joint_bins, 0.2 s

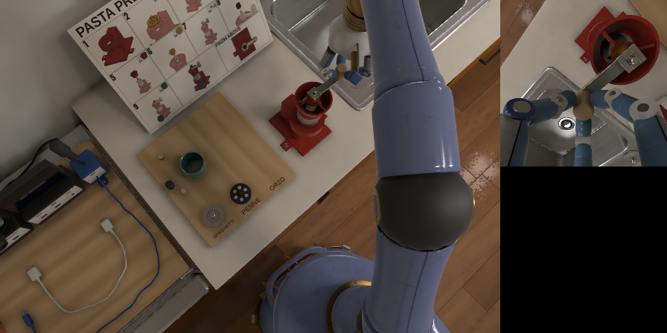R joints 14 24 -23 75 9 83 -54, 485 -240 1123, 0 0 -100, 95 31 0, 20, tips 0 -17 146, 15 8 146, -16 9 147. Torso joints 523. Base. Camera 258 127 1759, 26 -15 -96, -59 -81 -3

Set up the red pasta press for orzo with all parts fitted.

128 128 128 127 128 129 128 39 128 126 128 129 129 128 127 129 128 128 128 128 128
